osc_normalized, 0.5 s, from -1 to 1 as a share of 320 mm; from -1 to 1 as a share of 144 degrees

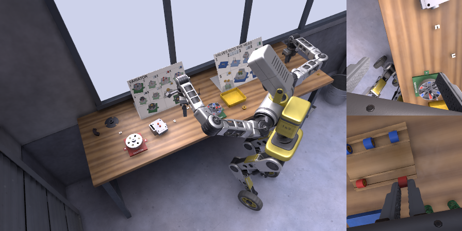R 176 -684 65, 0 0 -100, -50 -87 0, 13. L 471 308 286, 0 0 -100, 61 -80 0, 110. Base. Camera -127 1060 1371, 44 -47 -77, -80 -59 -9

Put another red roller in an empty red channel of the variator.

[0.079, 0.198, 0.169, 0.002, 0.001, -0.019, 1.00, 0.000, 0.000, 0.000, 0.000, 0.000, 0.000, -1.00, 0.000, 0.000, 0.000]
